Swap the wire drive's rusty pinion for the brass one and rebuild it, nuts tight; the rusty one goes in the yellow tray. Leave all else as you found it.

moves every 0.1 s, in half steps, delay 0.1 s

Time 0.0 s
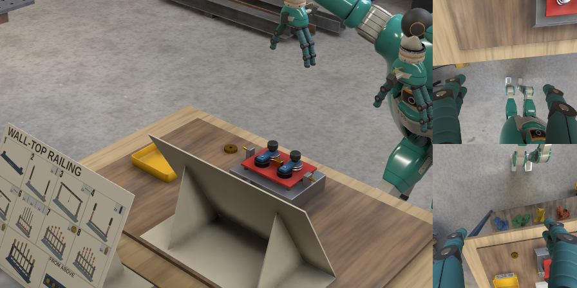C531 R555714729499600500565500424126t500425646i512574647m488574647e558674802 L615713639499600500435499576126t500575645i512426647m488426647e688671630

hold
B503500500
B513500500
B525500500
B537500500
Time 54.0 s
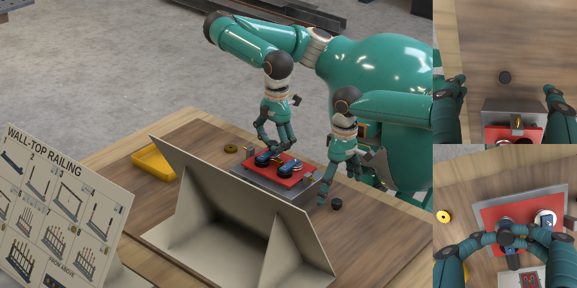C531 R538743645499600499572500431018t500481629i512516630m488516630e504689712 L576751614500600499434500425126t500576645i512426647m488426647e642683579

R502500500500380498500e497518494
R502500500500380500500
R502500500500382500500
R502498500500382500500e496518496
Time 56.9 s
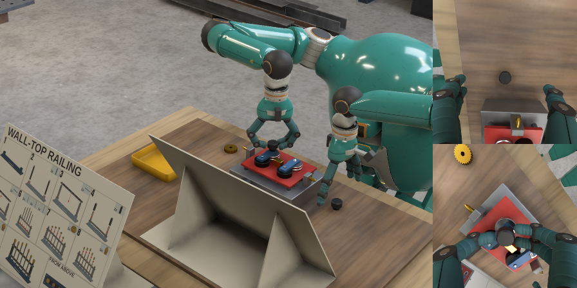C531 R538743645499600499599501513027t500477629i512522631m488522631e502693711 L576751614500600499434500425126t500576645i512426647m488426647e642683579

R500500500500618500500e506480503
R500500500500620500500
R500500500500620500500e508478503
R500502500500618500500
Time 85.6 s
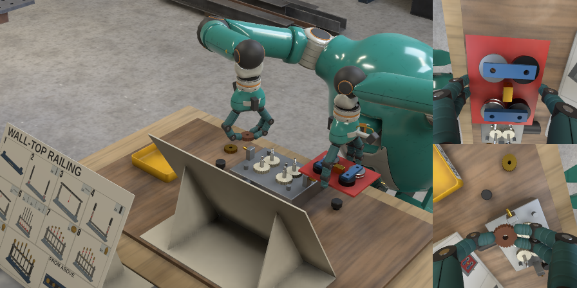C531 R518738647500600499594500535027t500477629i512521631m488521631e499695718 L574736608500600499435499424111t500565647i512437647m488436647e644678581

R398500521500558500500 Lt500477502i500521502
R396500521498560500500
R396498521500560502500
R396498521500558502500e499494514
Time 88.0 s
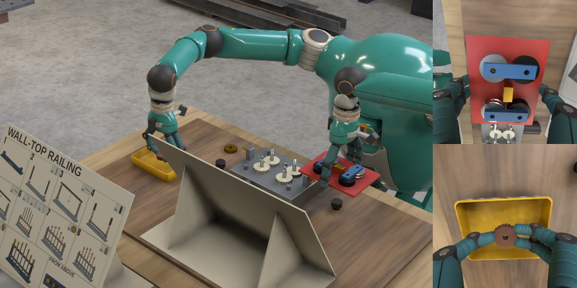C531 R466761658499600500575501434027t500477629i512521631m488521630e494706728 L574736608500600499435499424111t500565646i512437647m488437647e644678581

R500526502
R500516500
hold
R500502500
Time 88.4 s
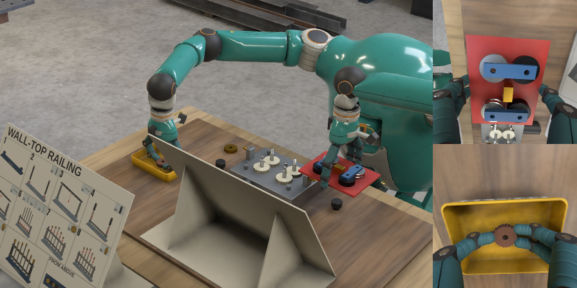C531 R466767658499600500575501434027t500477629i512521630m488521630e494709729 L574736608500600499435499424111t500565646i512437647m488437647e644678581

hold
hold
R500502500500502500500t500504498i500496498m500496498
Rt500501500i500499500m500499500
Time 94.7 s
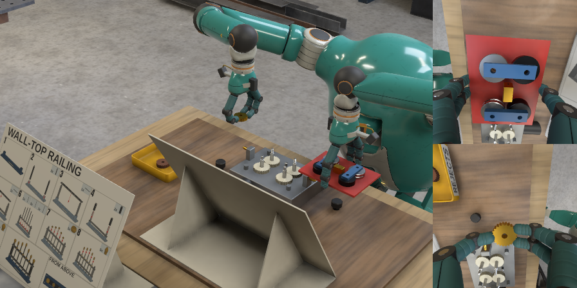C531 R520737670501600499566500575027t500476629i512521630m488519631e496694743 L574736608500600499435499424111t500565646i512437647m488437647e644678581

R569498426e515490405
R571500426e523488406
R571500426
R569502430
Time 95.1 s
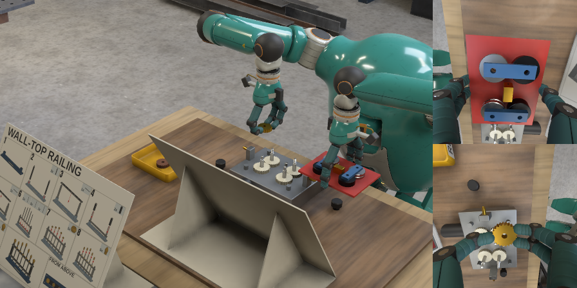C531 R536737654501600500566500575027t500476629i512521630m488519631e499692722 L574736608500600499435499424111t500565646i512437647m488437647e644679581

R558522439
R544542454
R524554476
R509554493e499522490
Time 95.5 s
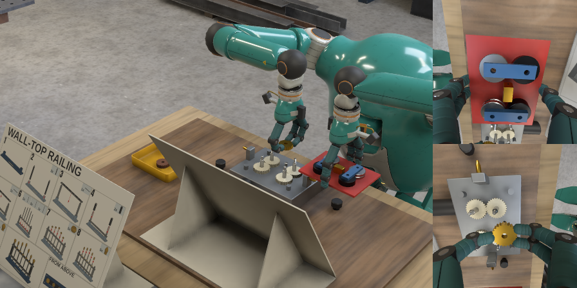C531 R547743642501600500566500575027t500476629i512521630m488519631e505694705 L574736608500600499435499424111t500565646i512437647m488437647e644678581

R502542500
R500526502
R500514502
hold
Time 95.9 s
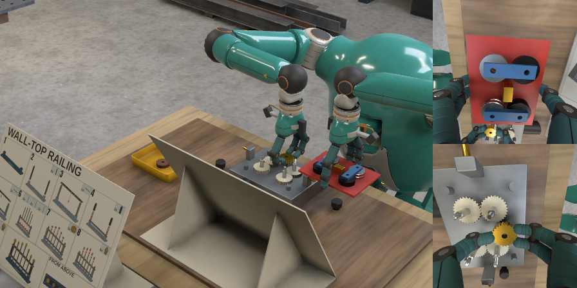C531 R548751641501600499566500575027t500476629i512521630m488519631e505698704 L574736608500600499435499424111t500565646i512437647m488437647e644679581

hold
R500498500
hold
R500500500
R500504500
R502506500
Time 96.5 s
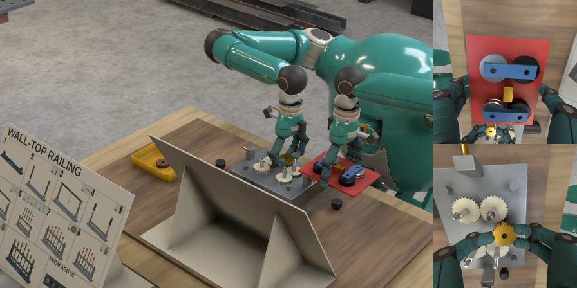C531 R548752641501600499566500575027t500476629i512521630m488519631e504698704 L574736608500600499435499424111t500565646i512437647m488437647e644679581

R502508500
R500508500
R500508500 Lt500478502i500522503m500517502
R500506500
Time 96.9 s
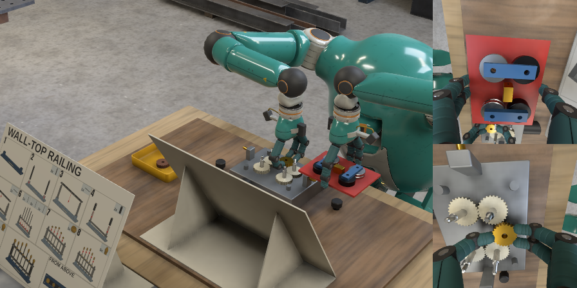C531 R548754641501600499566500575027t500476629i512521630m488519631e504699703 L574736608500600499435499424111t500565646i512437647m488437647e644679581

R500506500
R500508500
R500508500
hold
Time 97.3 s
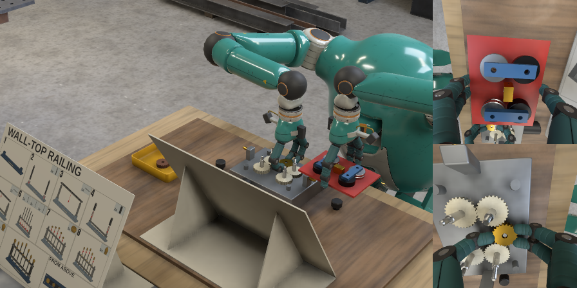C531 R548755641501600499566500575026t500476629i512521630m488519631e504700703 L574736608500600499435499424111t500566646i512438648m488437647e644679581

hold
Rt500507498i500493498m500493497
R500500502500502502500t500502499i500497499m500498499
Rt500499500i500501500m500501500
R500500500500500500500t500498500i500502500m500502500
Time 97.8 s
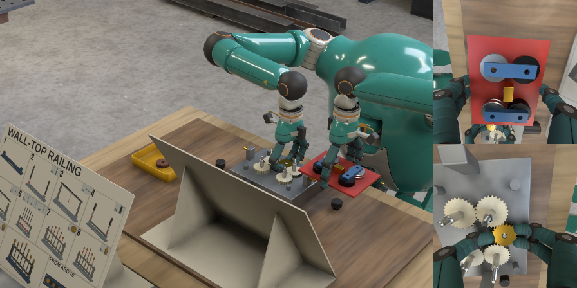C531 R548756641500600499567501574027t500476629i512521631m488519631e504700703 L574736608500600499435499424111t500566646i512438648m488437647e644679581

Rt500497500i500504500m500504500
R500498500t500496500i500504500m500505500
R502486500i500505500m500506500
R500468502t500499500i500503500 L500496502
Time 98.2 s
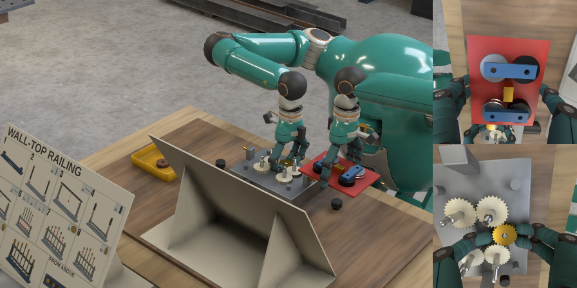C531 R548755641500600499567500574035t500472629i512525631m488523631e504700703 L574736608500600499435499424111t500566646i512438648m488437647e644679581

R496442502 L493496507
R488424505e507456511 L485494515
R463430513 L474494524
R436448522 L465496531
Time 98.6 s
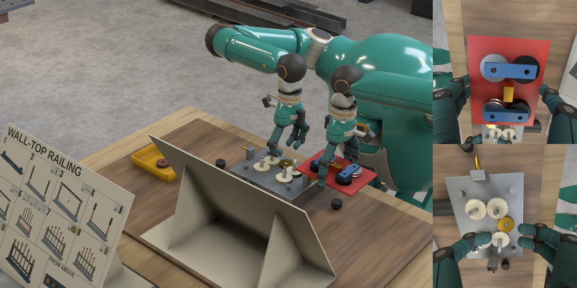C531 R546742642500600499567501575038t500472629i512527631m488527631e505694705 L572736610500600499435499424111t500566646i512438648m488437647e642678581

R415472529 L454496538
R407490532 L446494545
R405498534 L443494549e433484528
R405502534500498500500 L443496551e433486532
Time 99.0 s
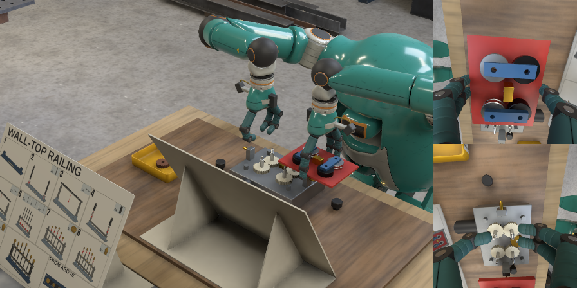C531 R526737648501600499567500574038t500472629i512527631m488527631e500693716 L562736619500600499435500424111t500566646i512438648m488437647e630676585

R409514530 L443494551e435490532
R417532527 L443496549e437494534
R442556519 L448496546e443496535
R467576511 L454498542t500477502i500520502e449498534
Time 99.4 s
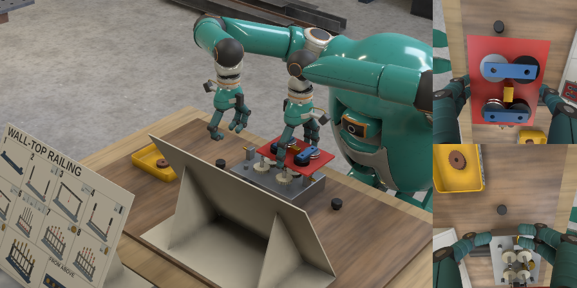C531 R507742655501600499566500575038t500472629i512527631m488527631e496697727 L549736630500600499435499424111t500566646i512438648m488437647e615674592

R488572505 L463502533e459502526
R498558502 L474510524e472504518
R502544500 L487514513e483506509
R502528500 L496510504e494504501
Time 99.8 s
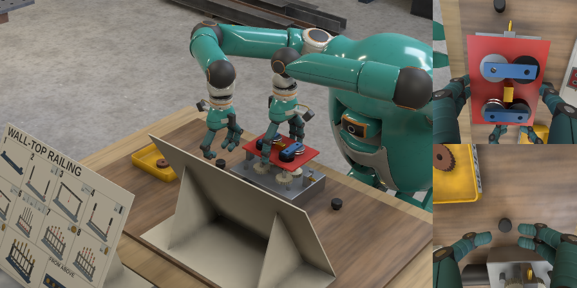C531 R504757656501600500566500575038t500472629i512527631m488527631e495704730 L542738637500600499435499424111t500566646i512438648m488437647e606675598

L500504500e500502500
R502502500 L502498500e502498500
Le502498500
L500494500
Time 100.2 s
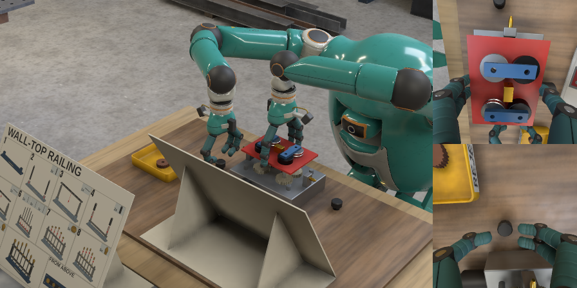C531 R505759656500600499566500575038t500472629i512527631m488527631e494705731 L541740637500600499435499424111t500566646i512438648m488437647e605676598

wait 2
R500500500
L502496502
R500504500 L502498502
R502506500 L502500502
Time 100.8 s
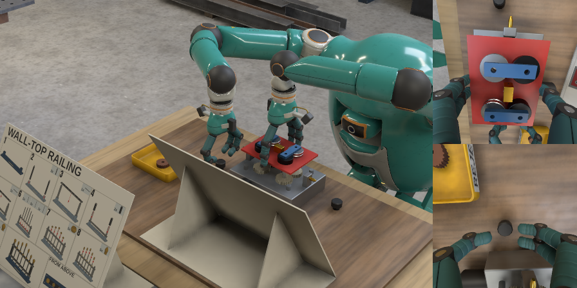C531 R505759655500600499566500575038t500472629i512527631m488527631e494705731 L541740637500600499435499424111t500566646i512438648m488437647e605676598

R502508500 L502504502
R500510500 L502506500
R500510500 L502508500
R502510500 L500506500
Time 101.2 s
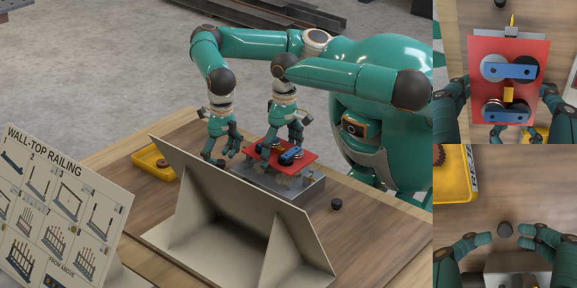C531 R505761655500600499566500575038t500472629i512527631m488527631e494706730 L542742637500600499435499424111t500566646i512438648m488437647e605676598

R502510500 L500506500
R500510502 L500506502
R500510502 L502506502
R500512500e500500502 L500506500
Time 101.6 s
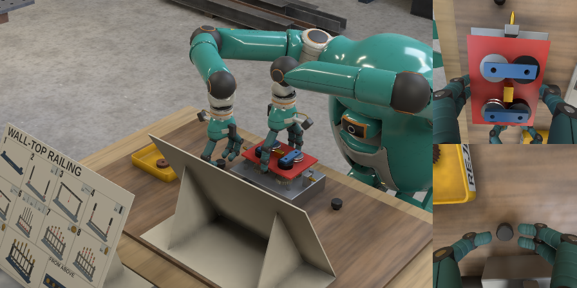C531 R505763655500600499566500575038t500472629i512527631m488527631e494708731 L542744637500600499435499424111t500566646i512438648m488437647e605677597

R500512500e500500502 L500506500
R500508500 L500506500
L500506500
L500506500
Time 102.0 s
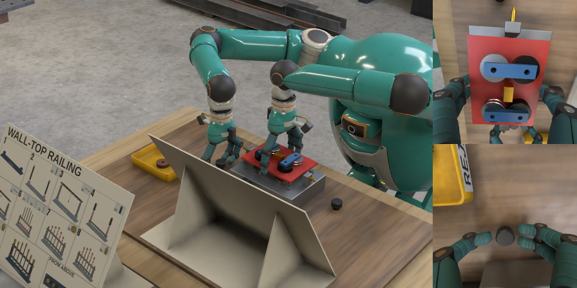C531 R505766656500600499566500575038t500472629i512527631m488527631e494708731 L542747637500600499435499424111t500566646i512438648m488437647e604678597

L502506500
L502506500
L500506500
L500506502
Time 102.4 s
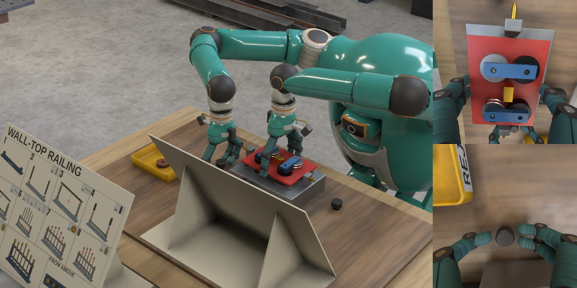C531 R505766656500600499566500575038t500472629i512527631m488527631e494708731 L542749637500600499435499424111t500566646i512438648m488437647e604679596

L500502502
L500500500
L500500500
hold
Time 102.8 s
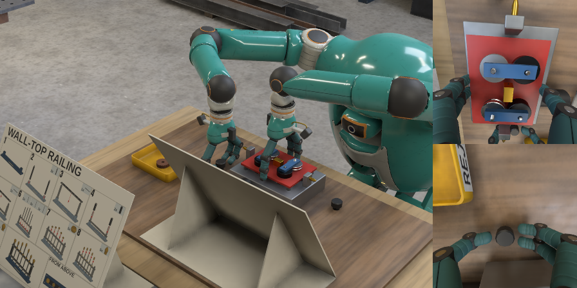C531 R505766656500600499566500575038t500472629i512527631m488527631e494708731 L542751637500600499435499424111t500566646i512438648m488437647e603680596

L502500500
L502502500
L500496500
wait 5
Rt500503500i500499500m500499500 Li500518502m500515502
Rt500507500i500495500m500495500 L500500500t500489502i500509501m500507501
Lt500501500i500499500m500499500
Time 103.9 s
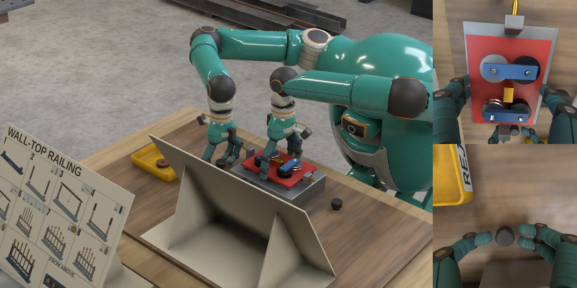C531 R505766656500600499566500575038t500472629i512527631m488527631e494708731 L542751637500600499435499424111t500566646i512438648m488437647e603680596

Rt500504500i500495500m500495500 Lt500502500i500499500m500499500
Ri500495500m500495500 Lt500503500i500498500m500498500
Rt500501500i500495500m500495500 Lt500503500i500497500m500497500
Rt500502500i500495500m500495500 Lt500508500i500492500m500492500
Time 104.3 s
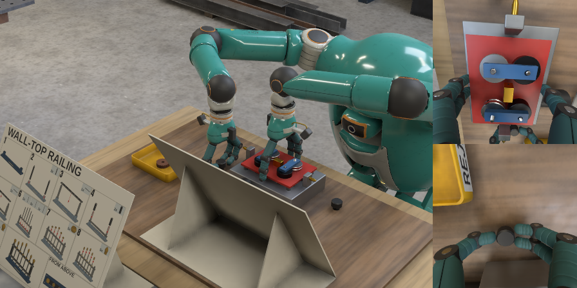C531 R505766656500600499566500575026t500478629i512521631m488521631e494708731 L542751637500600499435499424116t500569646i512435647m488435647e603680596

Rt500503500i500495500m500495500 Lt500506500
Rt500498500i500499500m500495500 Lt500503500i500495500m500495500
Rt500501499i500499499m500499499
Rt500504497i500497498m500497498 Li500499500
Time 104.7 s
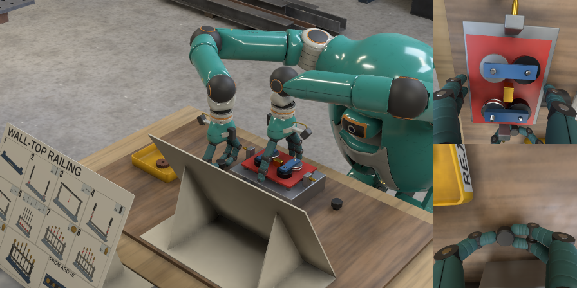C531 R505765656500600499566500575021t500479630i512517631m488517631e494708731 L542751637500600499435499424126t500576646i512427647m488427647e603680596

Rt500507496i500495497m500497497
Rt500505497i500496498m500497498
R500490500t500505499i500495499m500496499 L502490500
R500476500m500496499 L502474500
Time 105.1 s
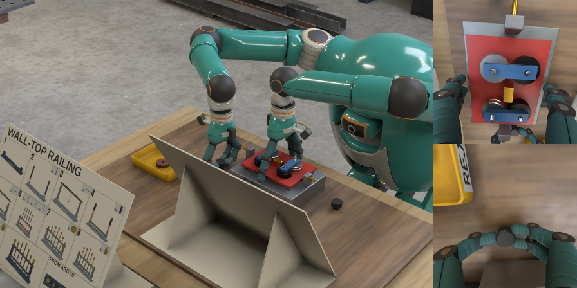C531 R505766656500600499566500575019t500480628i512517630m488516630e494708731 L542751637500600499435499424126t500575646i512426647m488426647e603680596

R500452500t500505499 L502448498
R500428500t500506498i500494498m500495498 L506424497
R502410500500492500500 L528430482
R506402499500482500500e511452493 L562462459
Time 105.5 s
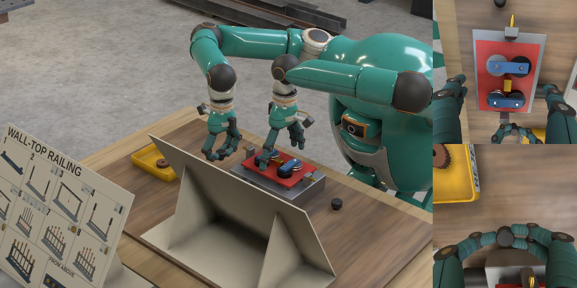C531 R505755656500600499566500575019t500480629i512516631m488516631e495704730 L542740637500600499435499424126t500575646i512426647m488426647e606676597

R525410490500470500500i500494497 L583486443
R552426481500460500500m500495498 L590498438
R577456475502454500500t500507497 L590506438
R591480472502450500500m500494498 L588510440e600512465
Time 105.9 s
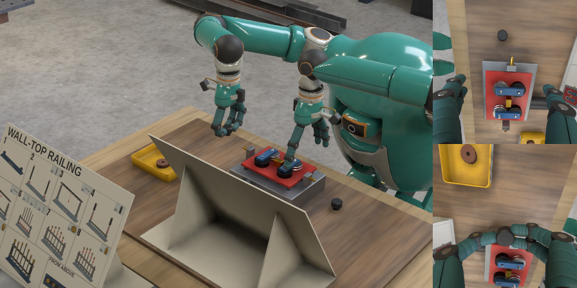C531 R511736654501600499549501587019t500480629i512516631m488516630e497695726 L558735626499600499435499424126t500575646i512426647m488426647e623674588

R593496470500454500500 L575532450
R589500470500460500500i500493497m500494497e521492444 L553562465
R572510476500468500500 L530576479
R550524484500478500500 L511570491
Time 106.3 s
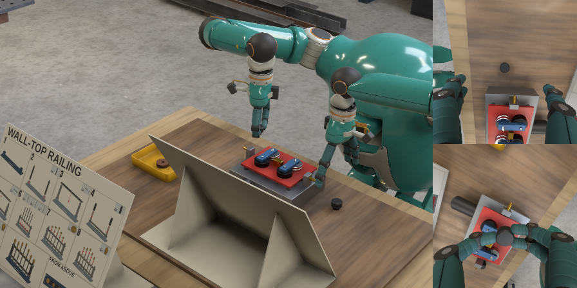C531 R531734647500600500516500599018t500480629i512516631m488515631e501693714 L575742615500600499435499424126t500575646i512426647m488426647e641679581

R527532492500488498500 L500554500
R510528497 L498538502
R500518500 L500522502
hold
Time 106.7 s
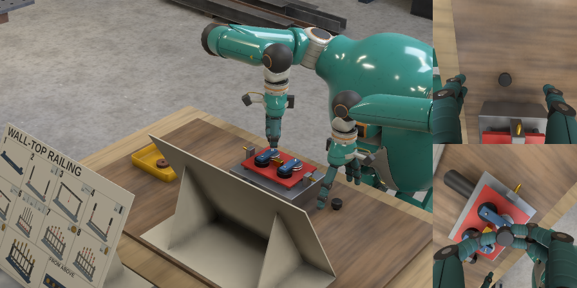C531 R538739645501600500505500600018t500480629i512516631m488515631e502696709 L576755614500600499435500424126t500575646i512426647m488426647e641684579

hold
R500500500
R500502500
R502504498
R502506498
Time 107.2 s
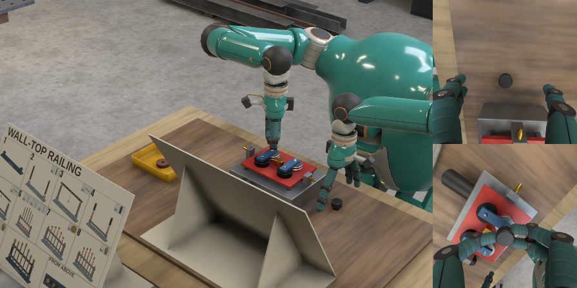C531 R538740645501600500505500600018t500480629i512516631m488515631e502697710 L576756614500600499435499424126t500575646i512426647m488426647e641684578

R500506500
R500506500
R500506500
R500506500
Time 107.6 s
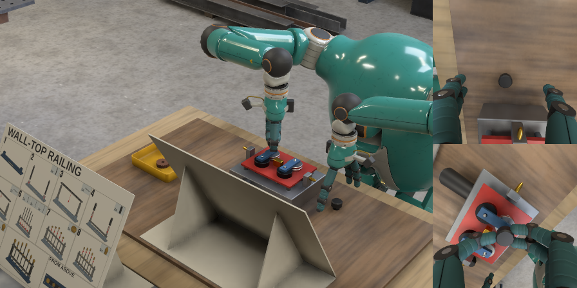C531 R538742645501600500505500600018t500480629i512516631m488515631e502697709 L576756614500600499435499424126t500575646i512426647m488426647e641684578

R500506500
hold
hold
R500500500500502500500
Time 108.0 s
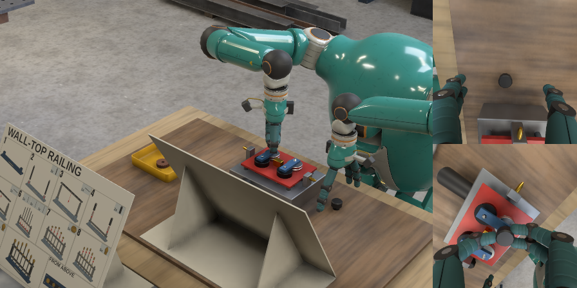C531 R538743645501600500505500600018t500480629i512516631m488515630e502698709 L576756614500600499435499424126t500575646i512426647m488426647e641684578

R500500500500514500500
R500502500500534500500
R500502498500570502500e501484506
R500500498500602502500
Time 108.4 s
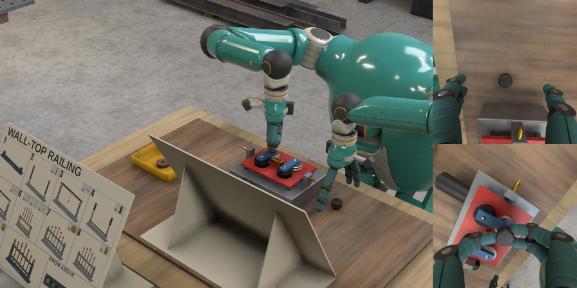C531 R538743645501600500518500598018t500480629i512516631m488515630e502698710 L576756614500600499435499424126t500575646i512426647m488426647e641684578

R498500498500614500500
R498500498500618500500e504482504
R498500498500620500500
R498502498500620500500e506480503
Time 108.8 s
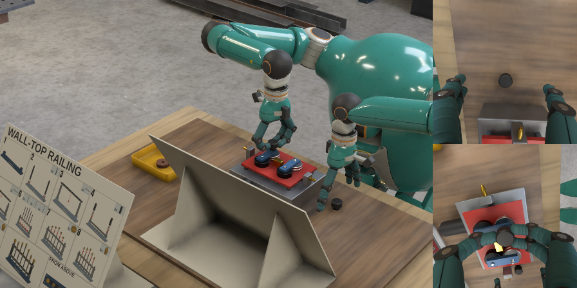C531 R538743644500600499584500554018t500480629i512516630m488515630e502694711 L576756614500600499435499424126t500575646i512426647m488426647e641685578

R498502498500618500500
R496500500500618500500
R496500500502618502500e506480503
R496502500502618502500
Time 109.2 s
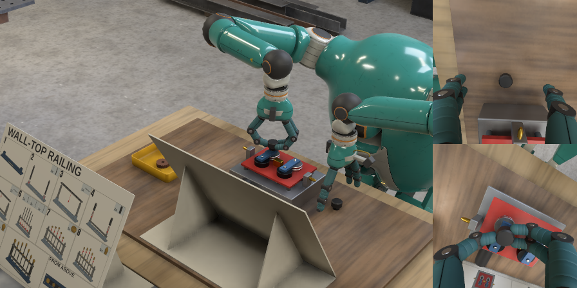C531 R538743644500600499595500468018t500480629i512516631m488515630e503690712 L576756614500600499435499424126t500575646i512426647m488426647e641685578

R496502500500618500500e508476505
R496502502500620500500
R496500502500620500500
R498502502502618500500e507478507
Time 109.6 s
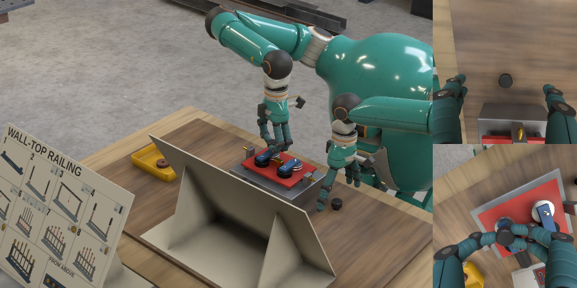C531 R538743645499600500545500411018t500480629i512516630m488515630e505685712 L576756614500600499435499424126t500575646i512426647m488426647e641685578

R498502502502618500500
R498502502502618502500
R498502502500620502500e512474505
R500502502500620500500
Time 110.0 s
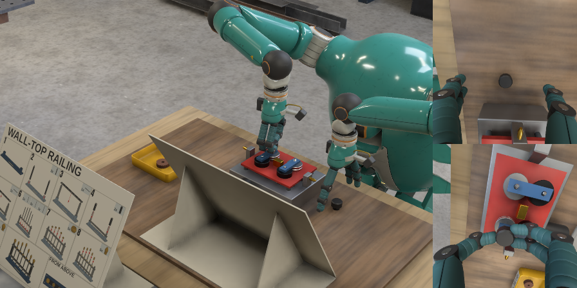C531 R538743645500600501458501409018t500480629i512516630m488515630e507681713 L576756614500600499435499424126t500575646i512426647m488426647e641685578

R500502504502618500500
R500500502502618500500e514474503
R500500502502618500500
R502498502500618500500 L500500500
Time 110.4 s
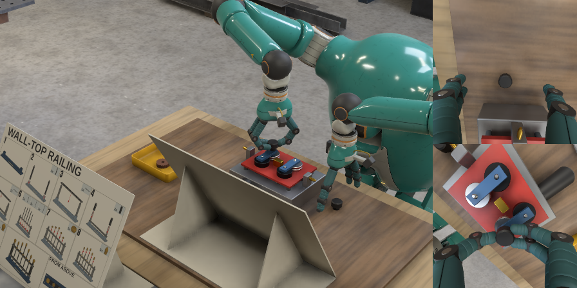C531 R538743645500600501401501488018t500480629i512516630m488515630e509675714 L576756614500600499435499424126t500575646i512426647m488426647e641685578

R502496502500618502500e520468504
R502496502502610500500
R502496502502568500500
R502496502500524500500
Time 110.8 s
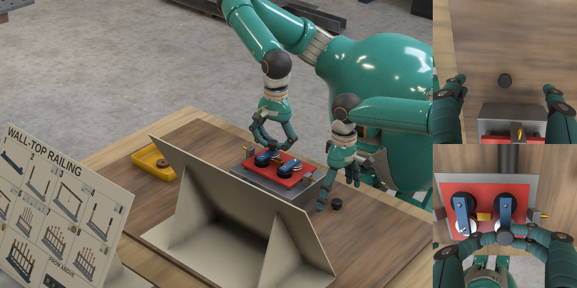C531 R538743645501600500427500568018t500480630i512516631m488515630e513669715 L576756614500600499435499424126t500575646i512426647m488426647e641685578

hold
hold
R500500500500500500500
hold
hold
